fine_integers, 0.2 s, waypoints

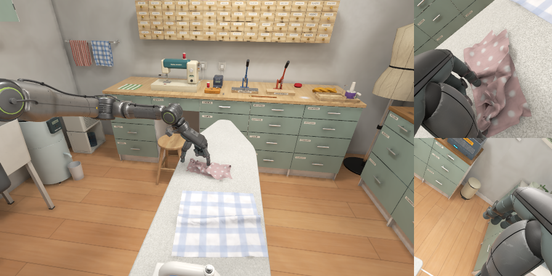R 708 44 1567, 0 0 -100, 100 0 0, 114, tips 18 -13 147, 25 124 148, 5 125 149, -15 125 145, -33 123 122. L 530 626 899, -6 0 -100, -100 0 6, 71, tips 18 6 148, 17 -115 149, 7 -52 88, -12 -49 77, -26 -48 68. Camera 686 -170 1469, -11 87 -48, 99 14 1
70813,4399,156708,-22209,-22219,44,11420,1774,-1265,14698,2509,12407,14843,469,12464,14913,-1493,12507,14473,-3344,12295,12239,53013,62581,89865,21954,-21900,-603,7149,1754,561,14763,1747,-11545,14888,729,-5192,8841,-1169,-4935,7689,-2596,-4779,6813

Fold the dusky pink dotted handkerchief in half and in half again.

70879,4433,156697,-22209,-22221,19,11420,1774,-1264,14699,2510,12407,14843,469,12463,14914,-1494,12507,14473,-3344,12294,12240,52655,62539,89598,22122,-21701,-600,7413,1810,359,14767,1845,-12375,14740,730,-5195,8857,-1172,-4869,7744,-2586,-4781,6939
